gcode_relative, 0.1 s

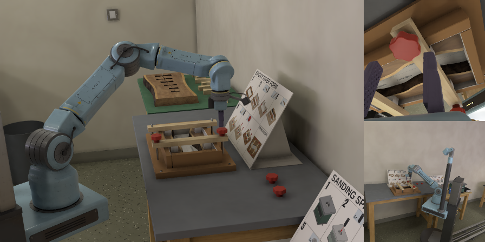R 634 -181 149, 0 -1 -100, -75 -66 0, 52. Base. Camera -559 -1313 693, 63 71 -31, 74 -67 -5

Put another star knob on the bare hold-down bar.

G91 G1 X0.2 Y0.5 Z-10.0
